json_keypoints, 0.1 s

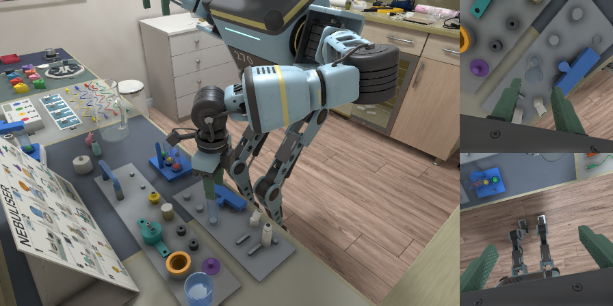R 396 -135 434, 0 0 -100, 0 -100 0, 110. L 538 335 131, -1 1 -100, -86 -50 1, 41. Base. Camera 835 755 613, -51 -62 -60, -78 63 0
{"right": {"points": [395.9, -135.5, 554.0, 395.6, -70.5, 434.0, 395.7, -200.5, 434.0]}, "left": {"points": [539.6, 334.1, 251.1, 511.6, 319.5, 131.3, 564.7, 350.4, 130.9]}, "base": [0.0, 0.0, 0.000]}

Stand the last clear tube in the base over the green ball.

{"right": {"points": [395.8, -136.2, 553.9, 395.5, -71.2, 433.8, 395.5, -201.2, 433.9]}, "left": {"points": [540.6, 339.2, 248.7, 512.7, 325.1, 128.9, 565.8, 356.0, 128.6]}, "base": [-0.2, -0.2, 0.000]}
